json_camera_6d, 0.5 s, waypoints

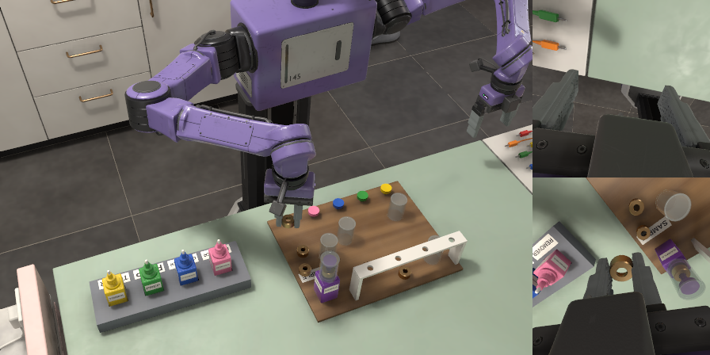R 46 85 1217, 0 69 73, 99 7 -7, 26. L 561 -132 1482, 0 68 73, -91 30 -28, 94. Base. Camera 1971, 0 -68 -73
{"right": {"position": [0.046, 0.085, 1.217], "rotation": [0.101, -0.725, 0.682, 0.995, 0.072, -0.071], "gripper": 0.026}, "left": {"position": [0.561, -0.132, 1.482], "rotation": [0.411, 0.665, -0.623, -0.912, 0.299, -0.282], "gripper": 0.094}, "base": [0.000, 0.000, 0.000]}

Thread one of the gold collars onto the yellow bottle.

{"right": {"position": [-0.095, 0.114, 1.191], "rotation": [-0.017, -0.727, 0.686, 1.000, -0.007, 0.017], "gripper": 0.001}, "left": {"position": [0.561, -0.132, 1.482], "rotation": [0.411, 0.665, -0.623, -0.912, 0.300, -0.281], "gripper": 0.094}, "base": [0.000, 0.000, -0.001]}
